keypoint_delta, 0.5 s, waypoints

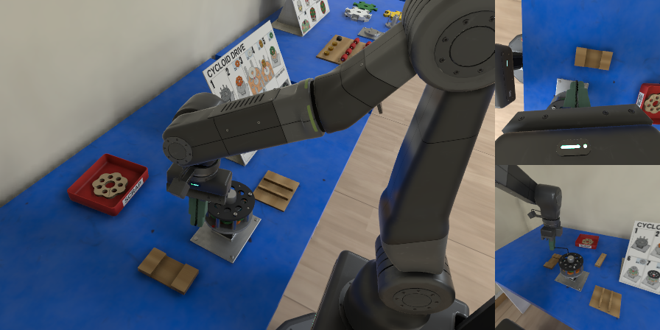R -48 577 436, -3 99 -14, -97 0 22, 3. Base. Camera 736, 6 69 72, 100 -9 0

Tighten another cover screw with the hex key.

R465500526465501505489501526 B500500500
